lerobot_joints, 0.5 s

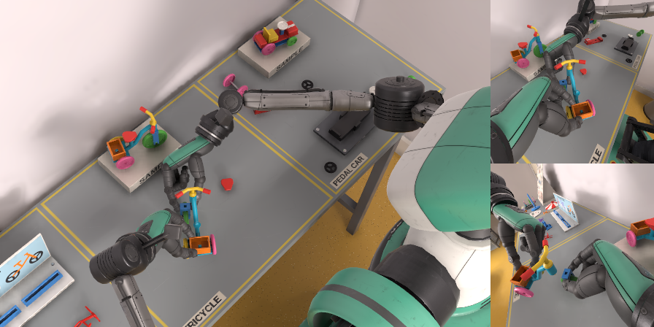R joints 62 13 -65 63 111 -55 -4, 490 134 64, -61 54 -57, 68 73 -2, 8, tips 15 29 125, 16 60 126, 7 45 65, -10 43 58, -21 41 52. L joints 20 48 -9 108 91 -83 -1, 413 194 93, -45 -41 -79, -77 62 11, 12, tips 15 -28 124, 15 -65 125, 6 -44 63, -10 -42 56, -22 -42 51. Torso joints 241. Base. Camera 35 566 1277, 30 -41 -86, -74 -67 6
{"right_j1.pos": 62.2, "right_j2.pos": 13.4, "right_j3.pos": -65.5, "right_j4.pos": 63.4, "right_j5.pos": 110.6, "right_j6.pos": -55.1, "right_j7.pos": -4.5, "right_grip.pos": 9, "right_thumb_x.pos": 15.0, "right_thumb_y.pos": 29.1, "right_thumb_z.pos": 124.7, "right_index_x.pos": 15.5, "right_index_y.pos": 59.7, "right_index_z.pos": 125.9, "right_middle_x.pos": 6.6, "right_middle_y.pos": 45.0, "right_middle_z.pos": 64.5, "right_ring_x.pos": -9.8, "right_ring_y.pos": 42.7, "right_ring_z.pos": 57.6, "right_little_x.pos": -21.5, "right_little_y.pos": 41.2, "right_little_z.pos": 51.6, "left_j1.pos": 19.8, "left_j2.pos": 48.4, "left_j3.pos": -9.2, "left_j4.pos": 107.8, "left_j5.pos": 91.0, "left_j6.pos": -82.8, "left_j7.pos": -0.6, "left_grip.pos": 13, "left_thumb_x.pos": 15.2, "left_thumb_y.pos": -27.8, "left_thumb_z.pos": 124.2, "left_index_x.pos": 14.9, "left_index_y.pos": -65.4, "left_index_z.pos": 125.0, "left_middle_x.pos": 6.4, "left_middle_y.pos": -44.5, "left_middle_z.pos": 63.3, "left_ring_x.pos": -10.4, "left_ring_y.pos": -42.0, "left_ring_z.pos": 56.4, "left_little_x.pos": -22.0, "left_little_y.pos": -42.0, "left_little_z.pos": 50.7, "t1.pos": 241.5, "forward.pos": 0.0, "left.pos": 0.0, "turn_left.pos": 0.0}

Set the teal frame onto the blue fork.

{"right_j1.pos": 62.2, "right_j2.pos": 13.5, "right_j3.pos": -65.5, "right_j4.pos": 63.5, "right_j5.pos": 110.6, "right_j6.pos": -55.1, "right_j7.pos": -4.5, "right_grip.pos": 0, "right_thumb_x.pos": 15.9, "right_thumb_y.pos": 37.3, "right_thumb_z.pos": 123.0, "right_index_x.pos": 16.6, "right_index_y.pos": 52.2, "right_index_z.pos": 123.8, "right_middle_x.pos": 6.6, "right_middle_y.pos": 45.0, "right_middle_z.pos": 64.7, "right_ring_x.pos": -9.9, "right_ring_y.pos": 42.8, "right_ring_z.pos": 57.7, "right_little_x.pos": -20.9, "right_little_y.pos": 40.4, "right_little_z.pos": 52.3, "left_j1.pos": 20.5, "left_j2.pos": 45.3, "left_j3.pos": -9.7, "left_j4.pos": 99.6, "left_j5.pos": 92.0, "left_j6.pos": -81.5, "left_j7.pos": -16.0, "left_grip.pos": 0, "left_thumb_x.pos": 16.3, "left_thumb_y.pos": -42.7, "left_thumb_z.pos": 119.9, "left_index_x.pos": 17.2, "left_index_y.pos": -51.2, "left_index_z.pos": 120.7, "left_middle_x.pos": 6.4, "left_middle_y.pos": -44.6, "left_middle_z.pos": 63.3, "left_ring_x.pos": -10.6, "left_ring_y.pos": -42.2, "left_ring_z.pos": 56.3, "left_little_x.pos": -21.6, "left_little_y.pos": -42.0, "left_little_z.pos": 50.5, "t1.pos": 241.5, "forward.pos": 0.0, "left.pos": 0.0, "turn_left.pos": 0.0}
